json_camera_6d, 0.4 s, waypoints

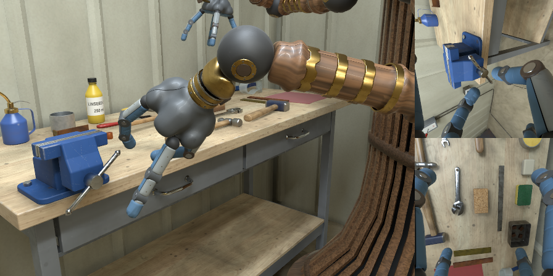R 15 -384 1507, -19 95 23, -4 -24 97, 195, tips 0 -110 179, 109 0 179, 0 109 179, -109 0 179. L -122 18 712, -63 49 61, 78 43 46, 35, tips 0 32 177, 144 0 159, 0 -23 176, -140 0 163. Camera 334, -3 -96 -28
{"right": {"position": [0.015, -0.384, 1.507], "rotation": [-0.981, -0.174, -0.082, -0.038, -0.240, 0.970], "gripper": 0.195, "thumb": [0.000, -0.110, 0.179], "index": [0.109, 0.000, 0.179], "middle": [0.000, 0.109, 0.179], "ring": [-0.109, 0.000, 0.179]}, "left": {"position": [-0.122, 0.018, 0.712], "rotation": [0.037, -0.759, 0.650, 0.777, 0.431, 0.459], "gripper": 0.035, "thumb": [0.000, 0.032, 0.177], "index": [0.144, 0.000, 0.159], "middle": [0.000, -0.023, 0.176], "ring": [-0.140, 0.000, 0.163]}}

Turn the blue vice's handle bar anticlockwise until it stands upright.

{"right": {"position": [0.015, -0.384, 1.507], "rotation": [-0.981, -0.175, -0.082, -0.038, -0.240, 0.970], "gripper": 0.195, "thumb": [0.000, -0.110, 0.179], "index": [0.109, 0.000, 0.179], "middle": [0.000, 0.109, 0.179], "ring": [-0.109, 0.000, 0.179]}, "left": {"position": [-0.130, 0.022, 0.719], "rotation": [0.108, -0.756, 0.646, 0.768, 0.476, 0.429], "gripper": 0.029, "thumb": [0.000, 0.032, 0.179], "index": [0.146, 0.000, 0.157], "middle": [0.000, -0.029, 0.179], "ring": [-0.146, 0.000, 0.158]}}
